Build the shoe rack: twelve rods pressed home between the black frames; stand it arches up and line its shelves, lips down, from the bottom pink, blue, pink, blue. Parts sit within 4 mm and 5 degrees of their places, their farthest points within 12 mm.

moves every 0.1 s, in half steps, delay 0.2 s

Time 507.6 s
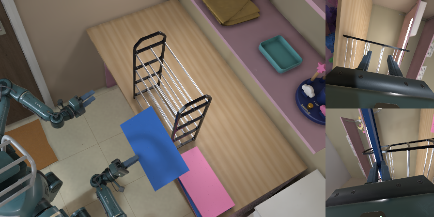C560 R494867400581463545532593518010e486874314 L440867473572506570504400504045e335860473

R455440588504498493500e483468601
R455442588504498493500e475474599
R455440588504500493500e470472596
R456444584503500495500e465476588
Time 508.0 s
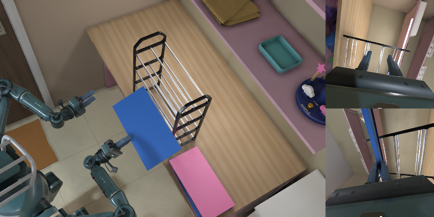C560 R484855419579458544536591521010e483867336 L440867473572506570504400504045e336860473

R458446578503498495500e462476577
R464452569503498495500e463478565
R469458556
R477466542
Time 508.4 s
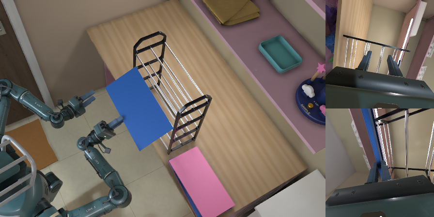C560 R475843436578454543540589523010e475862353 L440867473572506570504400504045e336860473

R482474531
R489484520
hold
hold
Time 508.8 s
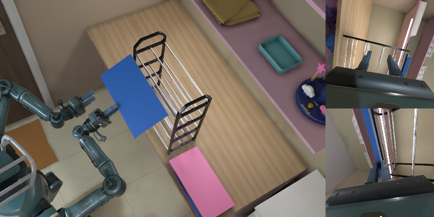C560 R470837445577453543540589523010e470860359 L440867473572506570504400504045e336860473

hold
hold
hold
hold
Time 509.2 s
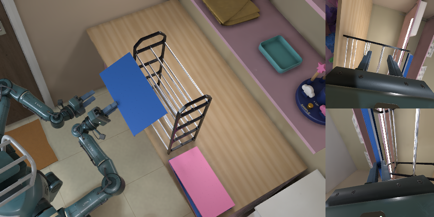C560 R470836445577453543540588523010e470860359 L440867473572506570504400504045e335860474

hold
R511498505
R522496510
R539490516500498502500
R552482523496498507500
R559470529490498516500e497482495
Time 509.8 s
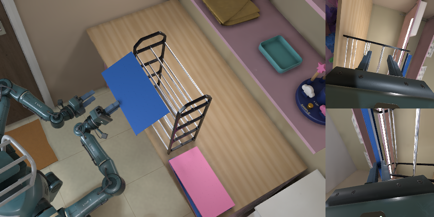C560 R473836447577453543540589523010e471860359 L440867473572506570504400504045e335860474

R560460534485498525500e490472500
R561454536484498529500e483470508
R563458536485500527500
R563472536489500520500
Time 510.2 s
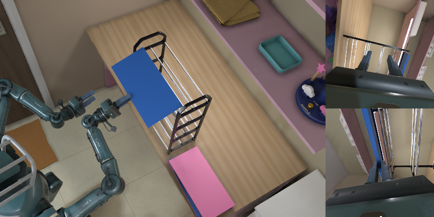C560 R488828454583472548524596514010e469856359 L440867473572506570504400504045e335860474

R563484536493500513500
R563494536496500507500
R557500535497500505500
R543502527
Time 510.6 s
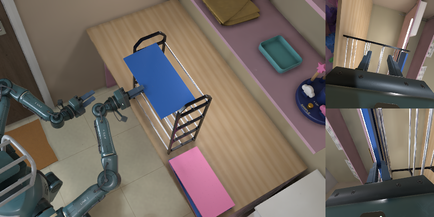C560 R502824462586485549513599508010e465854364 L440867473572506570504400504045e336860474

R527500517500500502500
R513500507
hold
hold
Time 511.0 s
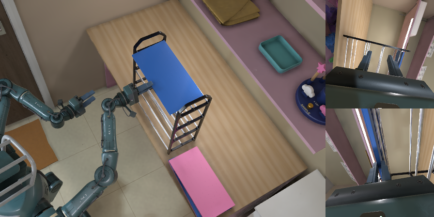C560 R508825466586487549511599507010e462855367 L440867473572506570504400504045e336860474

hold
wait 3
R502504500
R504508499
R506512500
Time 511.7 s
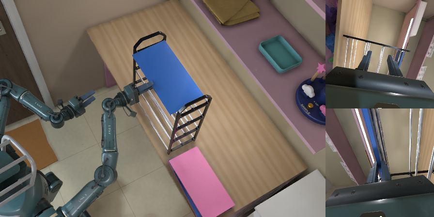C560 R508825466586487549511599507010e462855367 L440867473572506570504400504045e335860474

R510512500500498500500
R513508505
R516502508500500502500
R513500507497500505500
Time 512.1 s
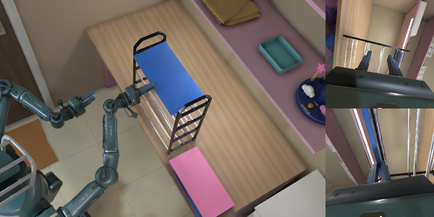C560 R511827467586487550511599506010e463856367 L440867473572506570504400504045e335860474

R507500506496500509500
R504500501496500509500
R502500500496500507500
R502500500497500505500
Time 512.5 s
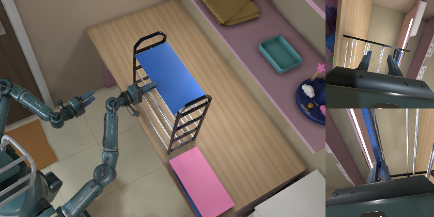C560 R512827468586494550505600503010e461855369 L440867473572506570504400504045e335860474

R502498500500500502500
hold
hold
R500500500500500500520
hold
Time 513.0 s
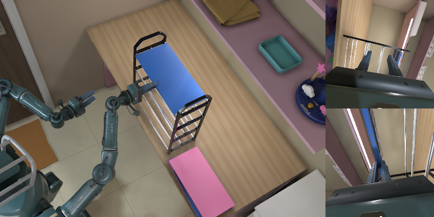C560 R512827468586497550503600502010e460855369 L440867473572506570504400504045e335860474

hold
hold
hold
hold
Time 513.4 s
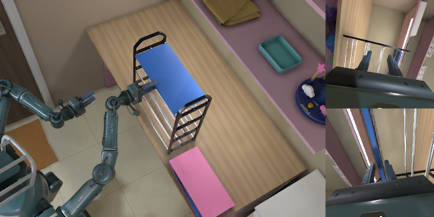C560 R512827468586497550503600502030e460855369 L440867473572506570504400504045e335860474

R498500500
R489500493
R477500484e515494481
R461506466500502502500e528492464
R454518445499504504500e539496452
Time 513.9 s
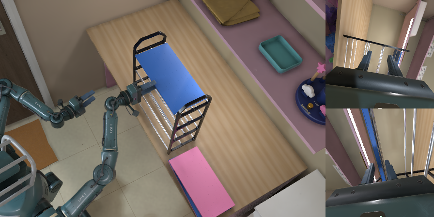C560 R511827467586497550503600502030e461855369 L440867473572506570504400504045e335860474

R484540426498506510500
R523560417495508513500
R547570413494510517500
R549572413494510517500
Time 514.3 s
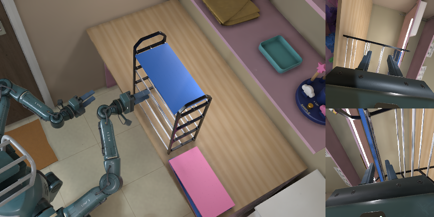C560 R507834452588502547498600500030e471856356 L440867473572506569504400504045e335860474

R547572413494510515500
R547572413494510515500e535528426
R549570413496510517500e529524425
R548568415496510517500
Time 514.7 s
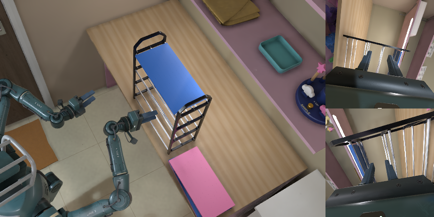C560 R515848436590513541488599497030e479861344 L440867473572506569504400504045e335860474

R548570415494510515500
R548570417494510515500
R550570418494510515500
R551572420494510515500
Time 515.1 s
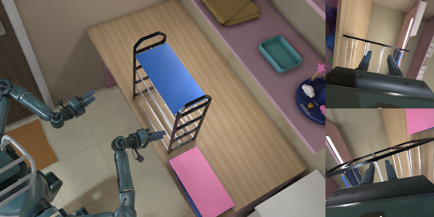C560 R525862418591524534476597494030e484867329 L440867473572506569504400504045e335860474

R553572420494510515500e502522435
R553572420496508516500e498518434
R555572421496510516500
R556572423494510515500
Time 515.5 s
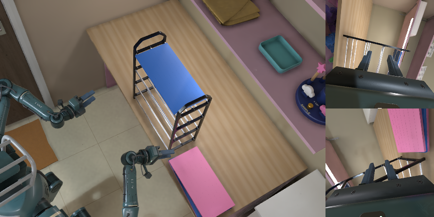C560 R536877401590535527465593493030e486874314 L440867473572506569504400504045e335860474

R555572427495508513500
R556572425497508514500
R558574426496510516500
R557572428494510515500
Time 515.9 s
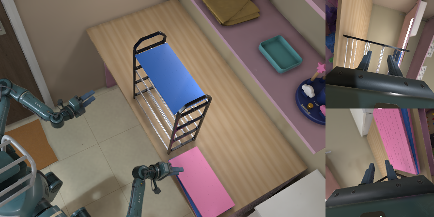C560 R548893385587545520455589492030e485878302 L440867473572506569504400504045e335860473

R552566433495508513500
R546558439497508512500
R534542457498506508500
R521528474499502506500e498496491
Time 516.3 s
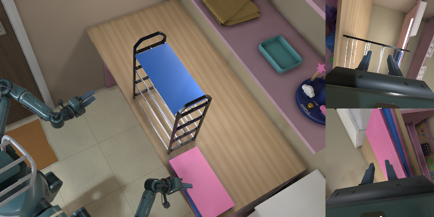C560 R561909369582556512445583493030e483883294 L440867473572506570504400504045e335860473

R509512488e499492496
Re500496500
hold
hold
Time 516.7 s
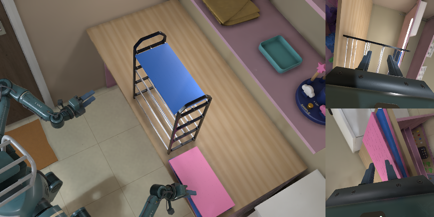C560 R564912365581558511443582493030e482882293 L440867473572506570504400504045e335860473

hold
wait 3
R509502513
R519506530
R533512550
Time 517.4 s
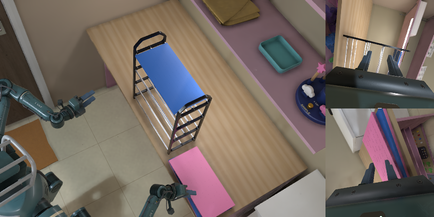C560 R564912365581558511443582493030e483882294 L440867473572506570504400504045e335860473

R540514562
R535512556
R525510539
R512514519
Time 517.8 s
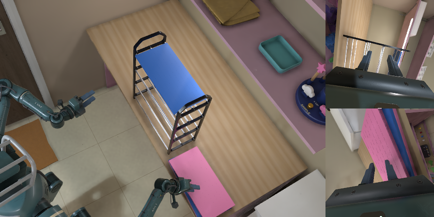C560 R571915376581558511442581493030e486884308 L440867473572506570504400504045e335860473

R502518507
R498522500
R498522500
R499514498
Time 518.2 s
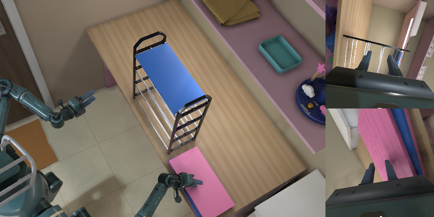C560 R573918380581558511443582493030e486885311 L440867473572506570504400504045e335860473

hold
R500512498498502501500
hold
hold
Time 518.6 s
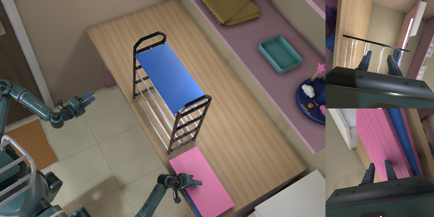C560 R573919380581557511443582493029e486886311 L439867473572506570504400504045e335860474

R500510498
R499506498
R487506493
R477508486
R473510483500500502500
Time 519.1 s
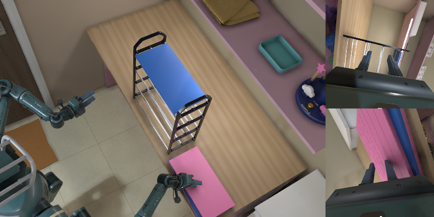C560 R572919380582557510443582493029e486885311 L440867473572506570504400504045e335860474

R477512484
R484516488
R491520494
R489512493
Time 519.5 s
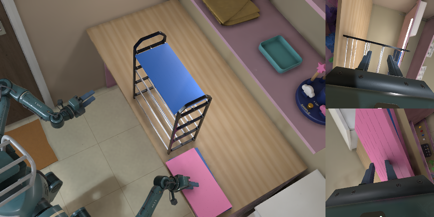C560 R567919377582557510443582493030e485886305 L439867473572506570504400504045e335860473

R482510489
R486500490
R490490491
R488486483
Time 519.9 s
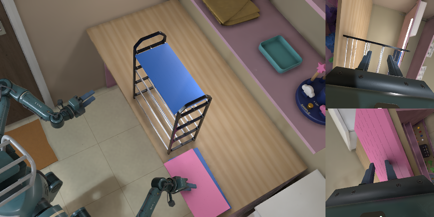C560 R565921376582557511444582493029e485886303 L439867473572506570504400504045e335860473

R477484469
R465484452
R455482441e479484429
R460484445
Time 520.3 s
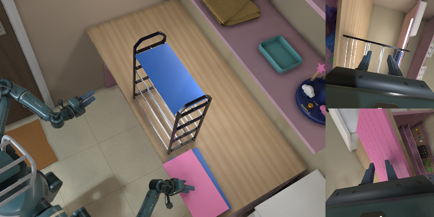C560 R561918371581558510443582493030e483885295 L440867473572506570504400504045e335860473

R471486460
R484494480
R496498493
hold
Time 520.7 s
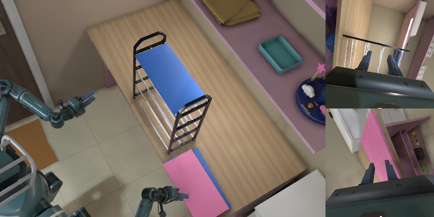C560 R554915361581558510443582493030e480883286 L440867473572506570504400504045e335860473

hold
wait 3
R498502501501498496500
R497508503502496490500
R495516505504494483500
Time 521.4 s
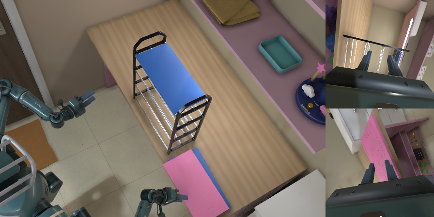C560 R553915360581557510443582493030e479883285 L440867473572506570504400504045e335860473

R491522510506490475500
R486528513507486465500
R484532515508484459500
R482534516509482457500
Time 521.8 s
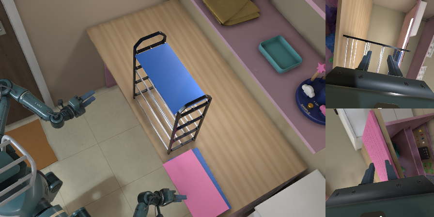C560 R552918362588544517456590493030e477885282 L440867473572506570504400504045e335860473

R482534516511480455500
R487530517511480457500
R495524519509478463500
R509512521509478473500
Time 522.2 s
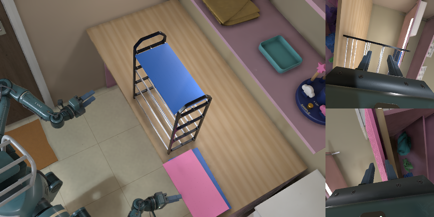C560 R548925365594518530483598496030e476889280 L440867473572506570504400504045e335860473

R522504518506478483500
R523498514505484489500
R518498509504490493500
hold
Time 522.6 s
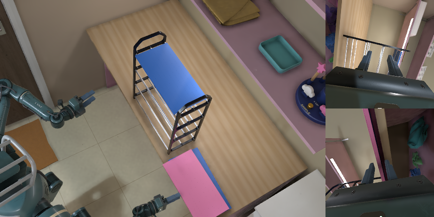C560 R550928369589497545503600501030e477894282 L440867473572506570504400504045e335860473

R502500500500498500500
hold
hold
R500498500500500500470
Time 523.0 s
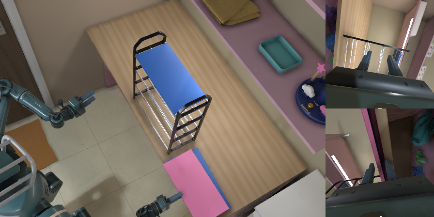C560 R552928370587493549506600503030e477895283 L440867473572506570504400504045e335860473

hold
hold
hold
hold
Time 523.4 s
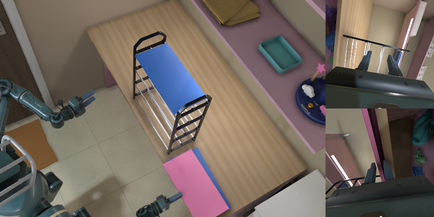C560 R552928370587493549506600503013e477894283 L440867473572506570504400504045e335860473

hold
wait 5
R497492497500500498500
R487480493501500494500
R468462480504500491500
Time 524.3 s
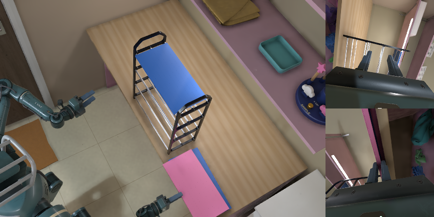C560 R552928370587493549506600503010e477894283 L440867473572506570504400504045e335860473

R444454467507500489500
R424452456506500491500
R413454453504498491500
R405452458504498491500
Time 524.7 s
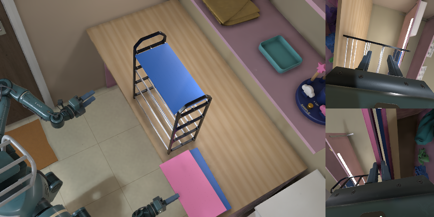C560 R543921365586487549511599506010e472890274 L440867473572506570504400504045e335860473

R403452474504498491500
R408448504506500493500
R415444536506500493500
R428446566506498491500
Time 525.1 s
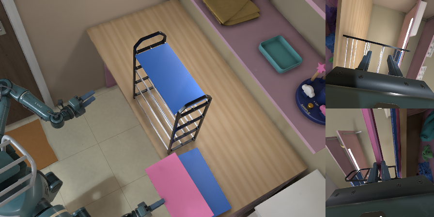C560 R526912357585482549515598508010e467885266 L440867473572506570504400504045e335860473

R440450584504498491500e543534558
R446452592504498493500e550534579
R448452594503498495500
R448454594504498493500
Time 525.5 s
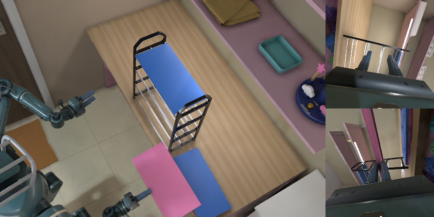C560 R509900371584476548521597512010e474890276 L440867473572506570504400504045e335860473

R450454593504498493500
R450454593504500493500
R450454593504500493500e525516622
R448454592504498493500e514510623
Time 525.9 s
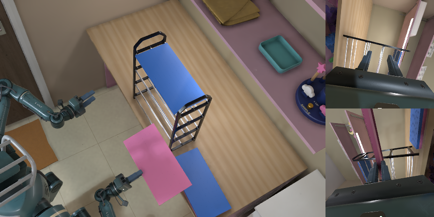C560 R500892388583472548524596514010e481895292 L440867473572506570504400504045e335860473

R450454593503498495500e507504619
R450456593503498495500e496500621
R448454592503498495500e490494615
R448454592504498493500e480492613
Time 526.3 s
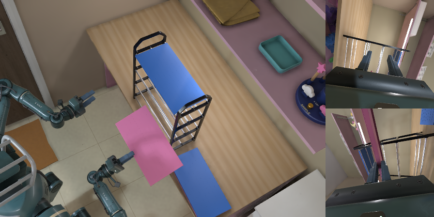C560 R488881410582467547528595517010e484898324 L440867473572506570504400504045e336860473

R450456591e473488607
R455458581501500494500e470484594
R460462570e470486577
R466468560e471482565
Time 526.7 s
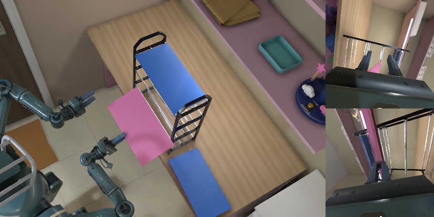C560 R477872429581463547531593519010e479895347 L440867473572506570504400504045e336860473

R477472552502498499500
R503478544
R531486541500500500500
R556482541494500507500
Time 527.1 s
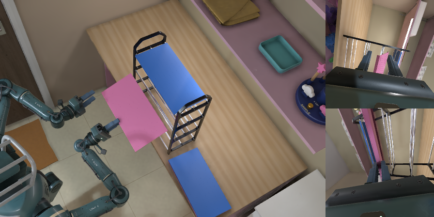C560 R471866440580462546533593519010e474893357 L440867473572506570504400504045e336860473

R570476542492498515500
R578470542489498520500
R580470545488500522500e494466515
R576476544491500518500e491468518
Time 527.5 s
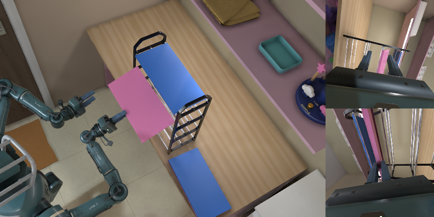C560 R483861451582470548526595515010e474889359 L440867473572506570504400504045e335860473

R574484541493500513500e492472515
R571496538494500509500
R565498535497500505500
R551500527499500504500
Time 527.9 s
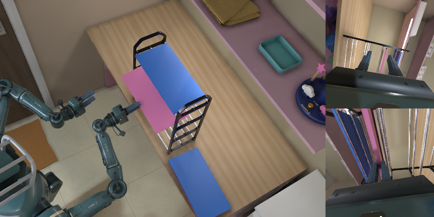C560 R499857460585484550514599508010e472883363 L440868473572506570504400504045e335860473

R535500517500500502500
R516500508
hold
R500500500
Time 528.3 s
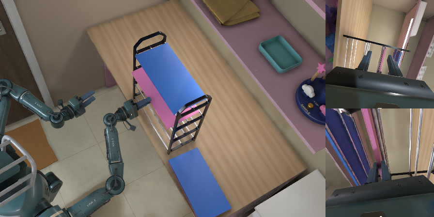C560 R509857466586487550511599506010e470882365 L440867473572506570504400504045e335860473

R500500500
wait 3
R500504502
R499510504
R500514508
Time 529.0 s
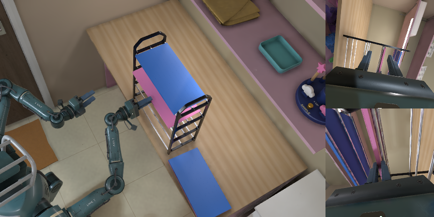C560 R509857466586487550511599507010e469882366 L440867473572506570504400504045e335860473

R504512509500500500500
R508506508500500502500
R513500507
R513500507497500505500
